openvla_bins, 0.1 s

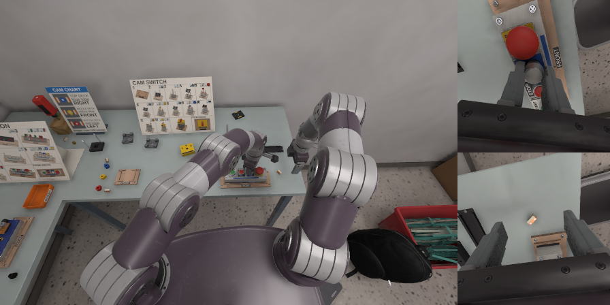R 294 48 906, 1 56 83, 3 83 -56, 80. L 102 80 917, 0 57 82, -45 74 -51, 27. Base. Camera 891, 0 -57 -82

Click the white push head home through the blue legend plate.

128 128 128 128 128 128 218 128 129 130 128 128 128 0 128 128 128
